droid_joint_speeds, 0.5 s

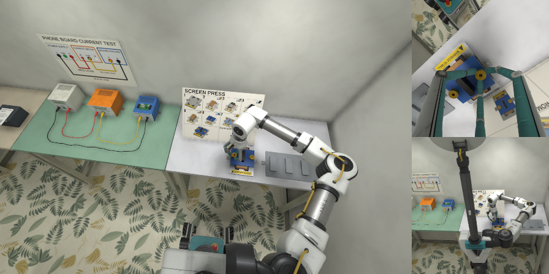R joints 91 39 -93 94 -92 86 -144, 529 -108 46, 0 0 -100, 94 33 0, 22, tips 0 -17 199, 16 8 199, -15 8 199. Torso joints 340. Base. Camera 83 -1 998, 50 5 -87, 10 -100 0

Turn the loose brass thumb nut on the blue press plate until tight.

[-0.01, 0.00, 0.01, -0.01, -0.01, 0.01, 2.21, 0.96, 0.000, 0.004, -0.002, -0.008, -0.001, -0.002, 0.004, -0.005, -0.002, 0.000, 0.000, 0.000, 0.000]
